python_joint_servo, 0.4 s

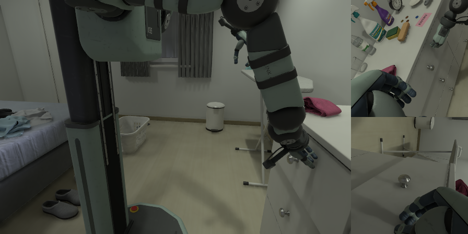R joints 86 3 10 69 -34 17 -115, 594 -52 763, 71 0 -70, -2 100 -2, 6, tips 13 30 105, 17 49 105, 4 49 105, -11 50 103. L joints 161 31 4 129 11 -10 -39, 417 226 1025, -21 -1 -98, -89 41 18, 33, tips 12 -17 105, 17 -62 105, 3 -62 106, -10 -62 102. Torso joints 765. Base. Camera 320 -607 1066, -19 93 -32, 98 20 0
right.servo_j([1.506, 0.058, 0.171, 1.207, -0.595, 0.296, -2.001])
right.gripper.move(0.006)
right.move_thumb(0.013, 0.030, 0.105)
right.move_index(0.017, 0.049, 0.105)
right.move_middle(0.004, 0.049, 0.105)
right.move_ring(-0.011, 0.050, 0.103)
left.servo_j([2.802, 0.544, 0.064, 2.248, 0.194, -0.181, -0.688])
left.gripper.move(0.033)
left.move_thumb(0.012, -0.017, 0.105)
left.move_index(0.017, -0.062, 0.105)
left.move_middle(0.003, -0.062, 0.106)
left.move_ring(-0.010, -0.062, 0.102)
torso.move(0.765)
base.move(0.000, 0.000, 0.000)

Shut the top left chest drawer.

right.servo_j([1.489, 0.052, 0.176, 1.142, -0.582, 0.256, -1.972])
right.move_ring(-0.010, 0.050, 0.103)
left.servo_j([2.803, 0.544, 0.064, 2.250, 0.194, -0.181, -0.687])
left.gripper.move(0.032)
left.move_thumb(0.013, -0.017, 0.104)
left.move_middle(0.004, -0.062, 0.105)
